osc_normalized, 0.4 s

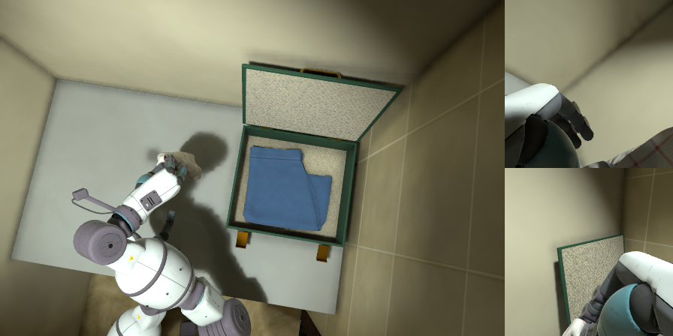R 780 -57 446, 60 -3 -80, 29 -92 26, 0, tips 21 48 155, 30 65 155, 5 61 155. L 673 19 256, 90 -42 -12, -43 -90 -1, 61, tips 22 -17 153, 30 -99 154, 6 -98 155. Base. Camera 629 -265 1330, 15 0 -99, -2 -100 0

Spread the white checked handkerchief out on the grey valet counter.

[0.000, 0.000, 0.000, 0.000, 0.000, 0.000, 1.00, 0.000, 0.000, 0.000, 0.000, 0.000, 0.000, 0.000, 0.000, 0.000, 0.182, -0.117, -0.025, -0.020, -0.018, 0.061, -0.02, 0.000, 0.000, 0.000, 0.000, 0.000, 0.000, 0.000, 0.000, 0.000, 0.000, 0.000, 0.000]
